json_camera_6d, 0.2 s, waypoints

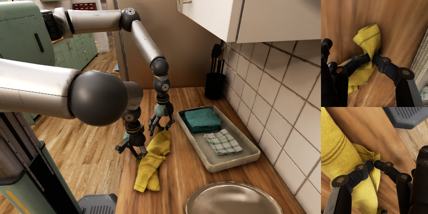R -100 212 756, 4 83 55, -85 -27 46, 0, tips 0 -10 145, 23 84 143, 0 7 147, -23 78 145. L 26 105 870, 9 87 49, 97 -18 15, 0, tips 0 5 144, 23 -78 145, 0 -12 146, -23 -78 145. Base. Camera 1524, -4 -83 -55
{"right": {"position": [-0.100, 0.212, 0.756], "rotation": [-0.532, 0.484, -0.695, -0.846, -0.267, 0.461], "gripper": 0.000, "thumb": [0.000, -0.010, 0.145], "index": [0.023, 0.084, 0.143], "middle": [0.000, 0.007, 0.147], "ring": [-0.023, 0.078, 0.145]}, "left": {"position": [0.026, 0.105, 0.870], "rotation": [-0.214, -0.463, 0.860, 0.973, -0.178, 0.146], "gripper": 0.000, "thumb": [0.000, 0.005, 0.144], "index": [0.023, -0.078, 0.145], "middle": [0.000, -0.012, 0.146], "ring": [-0.023, -0.078, 0.145]}, "base": [0.000, 0.000, 0.000]}

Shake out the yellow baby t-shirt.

{"right": {"position": [-0.103, 0.198, 0.746], "rotation": [-0.531, 0.486, -0.694, -0.847, -0.267, 0.460], "gripper": 0.000, "thumb": [0.000, 0.007, 0.137], "index": [0.023, 0.088, 0.140], "middle": [0.000, -0.019, 0.133], "ring": [-0.023, 0.077, 0.145]}, "left": {"position": [0.025, 0.091, 0.862], "rotation": [-0.215, -0.463, 0.860, 0.973, -0.178, 0.147], "gripper": 0.000, "thumb": [0.000, -0.009, 0.136], "index": [0.023, -0.078, 0.145], "middle": [0.000, 0.011, 0.135], "ring": [-0.023, -0.078, 0.145]}, "base": [0.000, 0.000, 0.000]}
